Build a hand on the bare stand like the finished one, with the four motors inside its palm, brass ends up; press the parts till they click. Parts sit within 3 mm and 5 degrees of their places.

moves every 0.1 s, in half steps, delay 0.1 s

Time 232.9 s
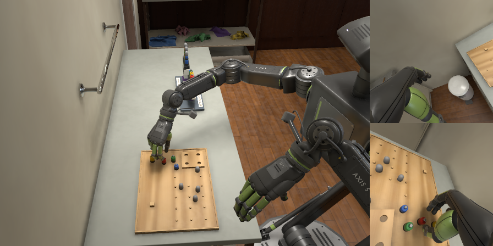C537 R482725487500600501450501413031t515524624i524570625m506570625r490540566l479540560e553667551 L548656371500600500596500527096t515512623i521394624m504394625r487393622l472396602e617644328

R502526500
R502520500
R502512500
R502506500
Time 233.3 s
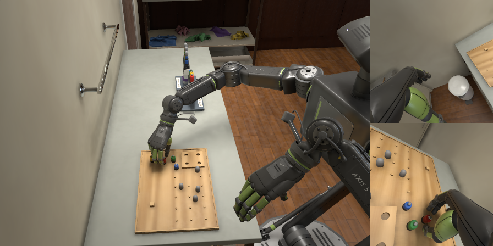C537 R482731487500600500450500413031t515524624i524570625m506570625r490540566l479540560e554670550 L548656371501600500596499527096t515512623i521394624m504394625r487393622l472396602e617644328

hold
hold
Rt500504500i500496500m500496500
hold
Rt500504500i500496500m500496500
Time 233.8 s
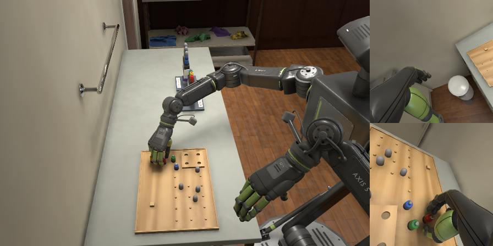C537 R482732487500600500450500413030t515524624i524569625m506569625r490540566l479540560e554671550 L548656371500600500596500527096t515512623i521394624m504394625r487393622l472396602e617644328

Rt500503500i500496500m500496500
Rt500503500i500496500m500496500
Rt500503500i500496500m500496500
Rt500503500i500496500m500496500
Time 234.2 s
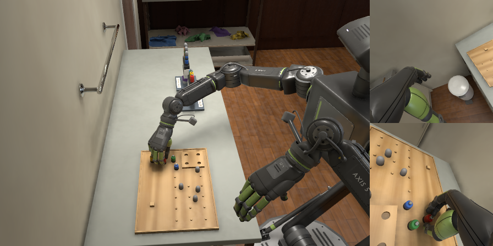C537 R482732487500600500450500413020t515529624i524564625m506564625r490540566l479540560e554671550 L548656371500600500596500527096t515512623i521394624m504394625r487393622l472396602e617644328

Rt500503500i500496500m500496500
Rt500503500i500496500m500496500
Rt500499500i500495500m500496500
Rt500501500i500499500m501500500
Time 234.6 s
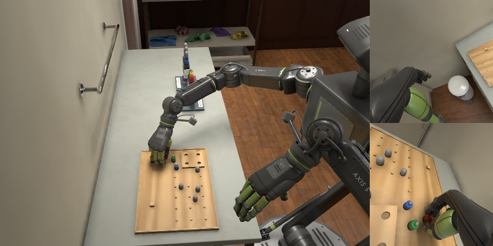C537 R482732487500600500450500413013t515531624i524560625m506560625r490540566l479540560e554670550 L548656371500600500596500527096t515512623i521394624m504394625r487393622l472396602e617644328

Rt501510497i499497498m500497498r500500499l500500499
Rt502519494i498494497m500495497r500500497l500500497
Rt503522492i498491496m499491495
Rt502520493m499491496r500500497
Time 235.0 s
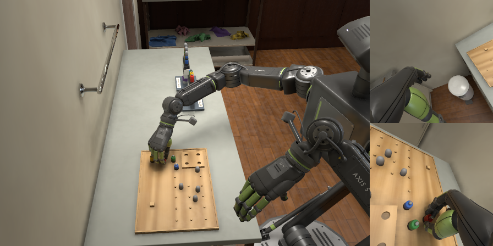C537 R482732487500600500450500413011t515533624i524559625m506559625r490540564l479540558e554671550 L548656371501600500596500527096t515512623i521394624m504394625r487393622l472396602e617644328

Ri498490497r500500497l501501498
Rl501501498
Rr500500497l501501498
Ri498489496r500500497l500500498
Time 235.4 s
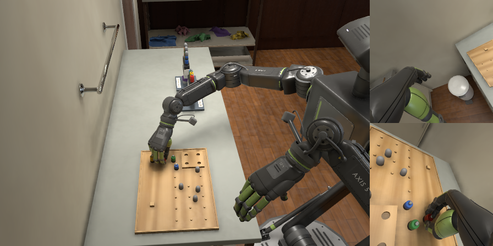C537 R482732487500600500450500413010t515534624i523559625m506558625r490540561l479540556e554671550 L548656371501600500596500527096t515512623i521394624m504394625r487393622l472396602e617644328

R502494501
R503482503r500501497l500500498
R504466509500502500500
R509450529500508500500
